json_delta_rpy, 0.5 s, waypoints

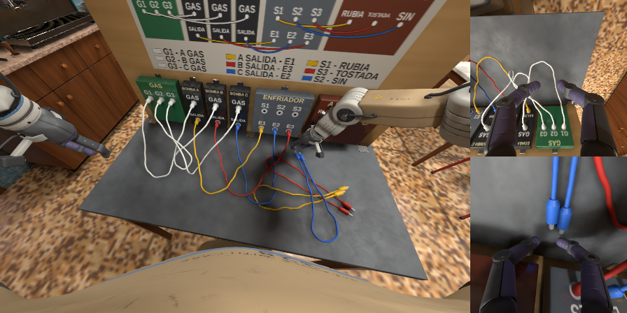R 538 -289 22, 34 4 -94, -12 99 0, 27, tips 0 -22 146, 0 21 146. L 340 363 241, 21 -4 -98, 17 99 0, 27, tips 0 22 146, 0 -22 146. Base. Head 0 54. Camera 93 1 568, 58 0 -81, 0 -100 0

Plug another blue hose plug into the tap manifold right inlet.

{"right": {"position": {"x": -2.2, "y": -1.1, "z": -8.5}, "rotation": {"roll": 0.0, "pitch": 0.1, "yaw": 0.3}, "thumb": {"thumb_x": 0.0, "thumb_y": 0.5, "thumb_z": -0.4}, "index": {"index_x": 0.0, "index_y": 0.4, "index_z": -0.3}}, "left": {"position": {"x": -0.2, "y": 0.3, "z": 0.0}, "thumb": {"thumb_x": 0.0, "thumb_y": 0.2, "thumb_z": 0.1}, "index": {"index_x": 0.0, "index_y": -0.2, "index_z": 0.2}}, "head": {"pan": -0.1, "tilt": -0.1}}
